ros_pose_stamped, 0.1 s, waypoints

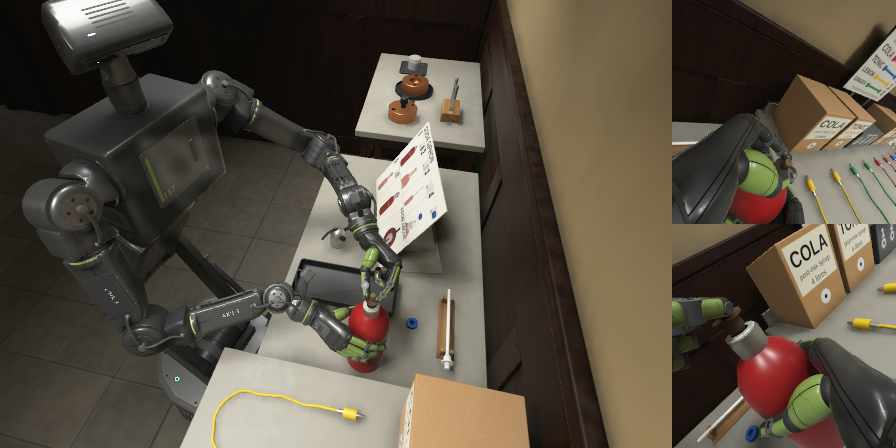R 579 -24 143, 65 64 -42, 71 -71 1, 89, tips 14 -3 125, 20 104 123, 4 99 127, -13 101 123, -28 105 101. L 578 -25 273, 8 -90 -42, -99 -11 5, 0, tips 15 -35 124, 17 -56 125, 6 -43 69, -9 -40 61, -21 -40 55. Base. Camera 695 -473 966, -29 63 -72, 91 42 1
right_pose: {position: {x: 0.5793, y: -0.0240, z: 0.1430}, orientation: {x: -0.776, y: -0.325, z: -0.501, w: 0.202}}
right_gripper: {position: 0.0895}
right_thumb: {thumb_x: 0.0143, thumb_y: -0.0028, thumb_z: 0.1251}
right_index: {index_x: 0.0202, index_y: 0.1043, index_z: 0.1230}
right_middle: {middle_x: 0.0038, middle_y: 0.0991, middle_z: 0.1267}
right_ring: {ring_x: -0.0130, ring_y: 0.1011, ring_z: 0.1232}
right_little: {little_x: -0.0281, little_y: 0.1053, little_z: 0.1011}
left_pose: {position: {x: 0.5780, y: -0.0253, z: 0.2727}, orientation: {x: 0.639, y: -0.551, z: 0.385, w: 0.374}}
left_gripper: {position: 0.0000}
left_thumb: {thumb_x: 0.0151, thumb_y: -0.0349, thumb_z: 0.1239}
left_index: {index_x: 0.0171, index_y: -0.0561, index_z: 0.1253}
left_middle: {middle_x: 0.0065, middle_y: -0.0434, middle_z: 0.0690}
left_ring: {ring_x: -0.0095, ring_y: -0.0402, ring_z: 0.0611}
left_little: {little_x: -0.0205, little_y: -0.0398, little_z: 0.0550}
base: {forward: 0.0000, left: 0.0000, turn_left: 0.000}

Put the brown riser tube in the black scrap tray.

right_pose: {position: {x: 0.5792, y: -0.0236, z: 0.1421}, orientation: {x: -0.778, y: -0.323, z: -0.498, w: 0.206}}
right_gripper: {position: 0.0739}
right_thumb: {thumb_x: 0.0132, thumb_y: 0.0270, thumb_z: 0.1263}
right_index: {index_x: 0.0214, index_y: 0.0982, index_z: 0.1249}
right_middle: {middle_x: 0.0030, middle_y: 0.0787, middle_z: 0.1257}
right_ring: {ring_x: -0.0121, ring_y: 0.0917, ring_z: 0.1247}
right_little: {little_x: -0.0281, little_y: 0.1054, little_z: 0.1011}
left_pose: {position: {x: 0.5785, y: -0.0255, z: 0.2861}, orientation: {x: 0.639, y: -0.551, z: 0.385, w: 0.374}}
left_gripper: {position: 0.0006}
left_thumb: {thumb_x: 0.0169, thumb_y: -0.0490, thumb_z: 0.1189}
left_index: {index_x: 0.0189, index_y: -0.0422, index_z: 0.1197}
left_middle: {middle_x: 0.0065, middle_y: -0.0433, middle_z: 0.0669}
left_ring: {ring_x: -0.0095, ring_y: -0.0402, ring_z: 0.0589}
left_little: {little_x: -0.0205, little_y: -0.0397, little_z: 0.0532}
base: {forward: -0.0001, left: 0.0003, turn_left: 0.000}
